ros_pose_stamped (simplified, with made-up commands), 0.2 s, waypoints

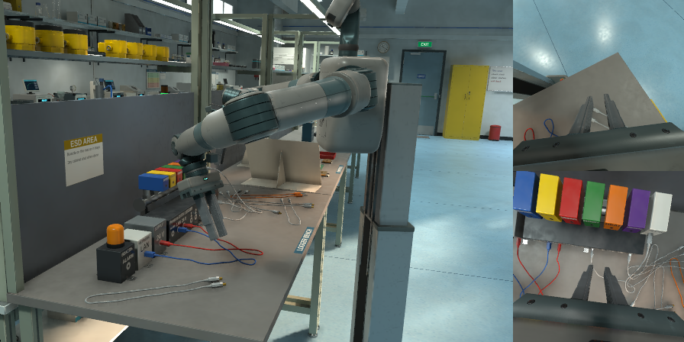R 482 -286 1058, 19 -5 -98, -30 -96 -1, 27. L 450 337 975, -36 27 -89, 60 80 0, 27. Base. Camera 392 1532 1405, -3 -98 -21, -100 3 4
right_pose: {position: {x: 0.4818, y: -0.2857, z: 1.0579}, orientation: {x: 0.984, y: -0.149, z: 0.097, w: 0.011}}
right_gripper: {position: 0.0268}
left_pose: {position: {x: 0.4502, y: 0.3369, z: 0.9752}, orientation: {x: -0.307, y: -0.923, z: -0.072, w: 0.220}}
left_gripper: {position: 0.0268}
base: {forward: 0.0000, left: 0.0000, turn_left: 0.000}

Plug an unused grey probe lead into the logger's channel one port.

right_pose: {position: {x: 0.4590, y: -0.3511, z: 1.0820}, orientation: {x: 0.986, y: -0.150, z: 0.071, w: 0.008}}
left_pose: {position: {x: 0.4632, y: 0.3140, z: 0.9542}, orientation: {x: -0.145, y: -0.956, z: -0.037, w: 0.251}}
base: {forward: 0.0001, left: 0.0000, turn_left: 0.000}
